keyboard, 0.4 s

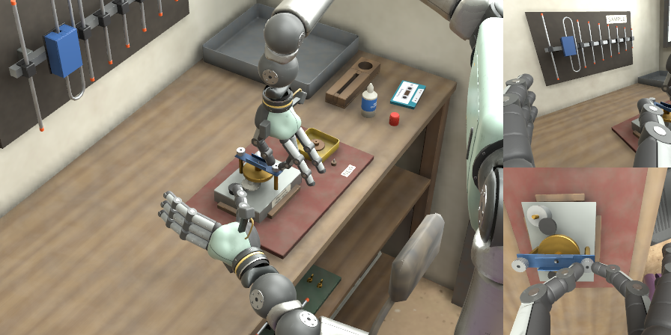R 37 1128 1325, -1 100 0, 85 1 -53, 8, tips 0 -13 144, 23 93 137, 0 13 146, -23 93 136. L -97 1025 1099, -51 -14 85, 81 24 53, 126, tips 0 76 145, 23 -74 147, 0 -74 147, -23 -74 147. Base. Camera 1249, -1 65 76, 100 1 0

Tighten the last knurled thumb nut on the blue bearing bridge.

R> e52 x8
